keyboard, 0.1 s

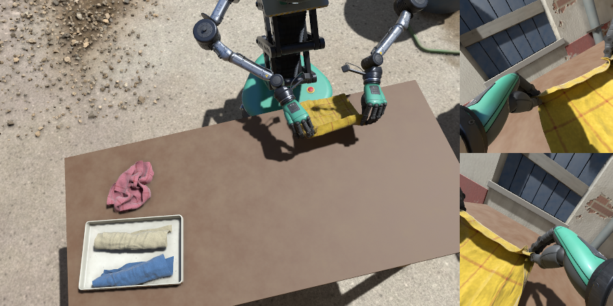R 205 1245 647, 37 81 -46, 25 -57 -79, 0, tips 17 40 125, 25 52 126, 9 50 127, -13 47 122, -27 49 109. L 414 1252 694, -15 81 -57, -9 56 82, 0, tips 16 -46 125, 23 -54 127, 4 -49 126, -13 -47 122, -28 -48 110. Base. Camera 2154, -6 91 42, 100 7 0

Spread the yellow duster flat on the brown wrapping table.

R> f1 s1 L> s1
